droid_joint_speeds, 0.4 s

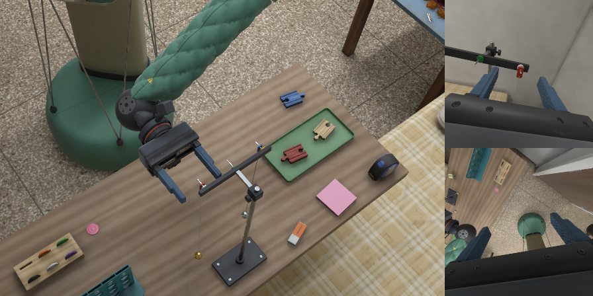R joints 118 14 -84 73 -67 109 -117, 792 64 579, 0 0 -100, 0 -100 0, 110. L joints -42 134 28 115 22 -90 -58, 843 489 365, 71 71 -1, 71 -71 0, 72. Torso joints 611. Camera 1319 545 1312, -51 -2 -86, -13 99 5

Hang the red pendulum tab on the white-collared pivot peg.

[0.00, 0.00, 0.00, 0.00, 0.00, 0.00, 0.00, 0.00, 0.00, 0.00, -0.01, 0.00, -0.02, -0.01, 0.01, 0.00, 0.000]
